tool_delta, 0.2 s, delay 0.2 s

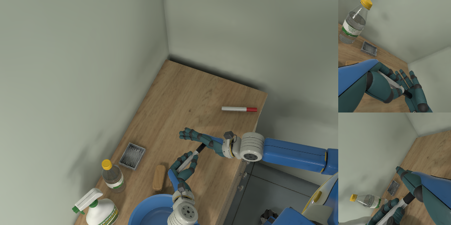R -37 1280 552, -90 17 -41, -29 49 82, 29, tips 55 104 74, 27 143 97, 5 153 102. L -13 1276 537, 59 8 81, 73 -49 -48, 4, tips 15 -37 123, 24 -55 126, 6 -56 125. Base. Camera 2247, -6 87 48, 100 7 0

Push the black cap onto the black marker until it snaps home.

R501491515499501500499t500499500i500500500m500500500 L499502510499500500496t503481493i497512495m500510495
